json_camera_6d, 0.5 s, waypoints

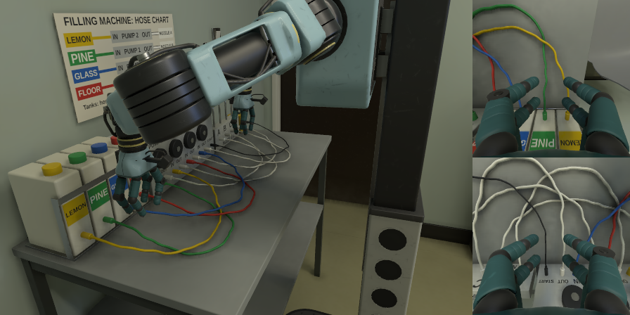R 27 -108 1266, 1 92 38, -39 35 -85, 36, tips 19 -26 131, 19 26 131, -19 26 131, -19 -26 131. L -210 104 761, 4 93 37, -41 36 -84, 35, tips 19 25 131, 19 -26 131, -19 -26 131, -19 25 131. Base. Camera 501, -5 -93 -37
{"right": {"position": [0.027, -0.108, 1.266], "rotation": [0.922, 0.136, -0.364, -0.388, 0.355, -0.851], "gripper": 0.036, "thumb": [0.019, -0.026, 0.131], "index": [0.019, 0.026, 0.131], "middle": [-0.019, 0.026, 0.131], "ring": [-0.019, -0.026, 0.131]}, "left": {"position": [-0.210, 0.104, 0.761], "rotation": [0.912, 0.116, -0.394, -0.409, 0.355, -0.841], "gripper": 0.035, "thumb": [0.019, 0.025, 0.131], "index": [0.019, -0.026, 0.131], "middle": [-0.019, -0.026, 0.131], "ring": [-0.019, 0.025, 0.131]}, "base": [0.000, 0.000, 0.000]}

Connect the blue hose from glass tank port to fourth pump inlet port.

{"right": {"position": [0.075, -0.130, 1.278], "rotation": [0.917, 0.111, -0.383, -0.397, 0.353, -0.847], "gripper": 0.036, "thumb": [0.019, -0.026, 0.131], "index": [0.019, 0.026, 0.131], "middle": [-0.019, 0.026, 0.132], "ring": [-0.019, -0.026, 0.131]}, "left": {"position": [-0.195, 0.113, 0.705], "rotation": [0.916, 0.103, -0.387, -0.397, 0.355, -0.846], "gripper": 0.035, "thumb": [0.019, 0.026, 0.131], "index": [0.019, -0.026, 0.131], "middle": [-0.019, -0.026, 0.131], "ring": [-0.019, 0.025, 0.131]}, "base": [0.000, 0.000, 0.000]}
